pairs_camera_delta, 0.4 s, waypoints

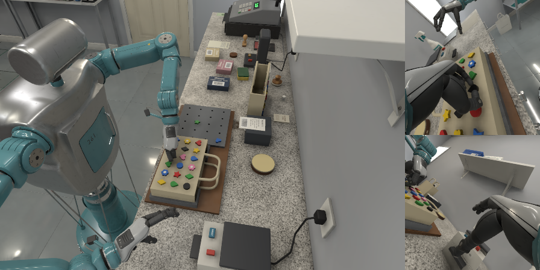R -113 261 728, 66 14 74, 52 -80 -30, 96, tips 15 -12 123, 21 106 124, 4 106 125. L -123 82 1000, -2 68 74, -18 -73 66, 8, tips 18 -30 106, 18 -61 108, 6 -43 65. Base. Camera 859, 0 -70 -72

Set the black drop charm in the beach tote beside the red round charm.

R: position x=+0 y=+0 z=+0 | L: position x=+0 y=+0 z=+0 rotation rx=+0.1 ry=+0.0 rz=+0.0 grip=+1 thumb thumb_x=+0 thumb_y=+1 thumb_z=+0 index index_x=+0 index_y=-1 index_z=+0 middle middle_x=+0 middle_y=+0 middle_z=+0
